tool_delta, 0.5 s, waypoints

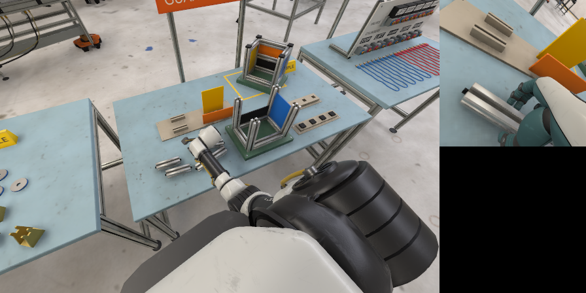R -73 744 529, 0 100 0, -20 0 98, 43, tips 15 18 124, 24 76 125, 6 76 126, -10 40 66, -21 39 60. Base. Head -35 55. Camera 766, 0 82 57, 100 0 0

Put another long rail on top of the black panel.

R500500500500500500490t500505500i500495500m500495500r500500500l500500500 B500500500 E500500
